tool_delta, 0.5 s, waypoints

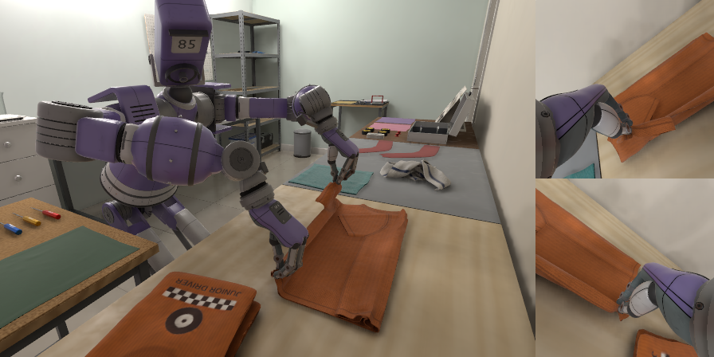R 24 363 498, -9 99 5, 86 10 -50, 0, tips 13 40 125, 22 50 126, 2 49 125, -13 47 122. L 190 295 797, -9 99 6, -86 -11 50, 0, tips 14 -41 125, 22 -51 126, 2 -48 125, -13 -46 122. Base. Camera 418, -1 34 94, 100 2 0

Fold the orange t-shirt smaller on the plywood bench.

R500500500501501500500t507540478i496476487m503489493r500501500 L501496499501500500500t506461478i497525488m503510494 B500500500
